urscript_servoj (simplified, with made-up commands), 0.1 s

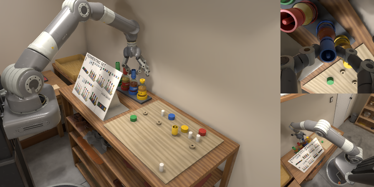R joints -35 51 -10 68 -13 71 37, 670 332 180, 4 -2 -100, 85 -52 4, 24, tips 0 -24 175, 30 96 176, 0 23 177, -30 95 177. Torso joints 810. Base. Camera 140 -897 796, 37 78 -50, 91 -42 1
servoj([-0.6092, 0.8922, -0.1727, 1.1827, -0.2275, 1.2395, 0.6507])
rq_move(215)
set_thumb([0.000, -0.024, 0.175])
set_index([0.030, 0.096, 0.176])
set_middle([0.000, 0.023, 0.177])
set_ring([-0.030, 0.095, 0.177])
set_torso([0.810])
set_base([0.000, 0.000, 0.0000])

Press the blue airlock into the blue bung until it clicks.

servoj([-0.6080, 0.9062, -0.1710, 1.1794, -0.2232, 1.2288, 0.6547])
rq_move(240)
set_thumb([0.000, 0.006, 0.161])
set_middle([0.000, -0.021, 0.153])
set_ring([-0.030, 0.095, 0.176])
set_base([0.000, 0.000, -0.0004])
